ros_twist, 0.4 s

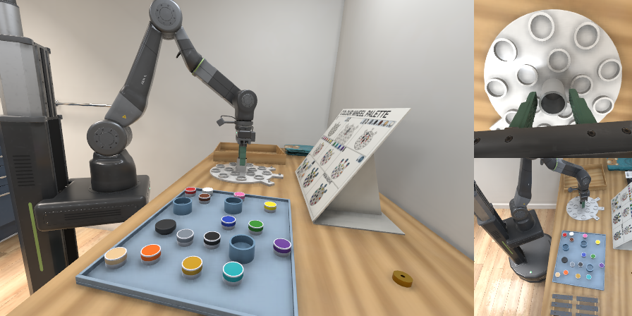R 515 -86 54, 0 0 -100, 25 97 0, 47. Camera 227 -847 249, 32 92 -22, 95 -32 5

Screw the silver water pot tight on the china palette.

twist: {linear: {x: 0.000, y: 0.001, z: 0.001}, angular: {x: -0.02, y: -0.01, z: 0.01}}
gripper: {position: 0.007}
